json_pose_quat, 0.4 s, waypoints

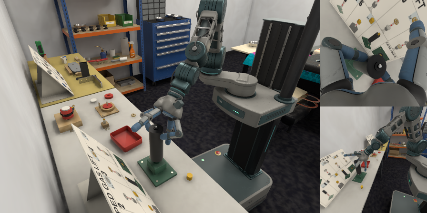R 637 136 952, 68 26 -69, 35 -93 0, 43, tips 0 -31 128, 115 0 145, 0 31 128, -115 0 145. Base. Camera 851 593 1403, -40 -75 -54, -88 47 0
{"arm": {"position": [0.637, 0.136, 0.952], "rotation": [0.072, -0.904, -0.165, -0.387], "gripper": 0.043, "thumb": [0.000, -0.031, 0.128], "index": [0.115, 0.000, 0.145], "middle": [0.000, 0.031, 0.128], "ring": [-0.115, 0.000, 0.145]}, "base": [0.000, 0.000, 0.000]}

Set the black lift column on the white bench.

{"arm": {"position": [0.637, 0.136, 1.032], "rotation": [0.071, -0.906, -0.166, -0.383], "gripper": 0.028, "thumb": [0.000, -0.024, 0.123], "index": [0.105, 0.000, 0.152], "middle": [0.000, 0.020, 0.120], "ring": [-0.104, 0.000, 0.153]}}
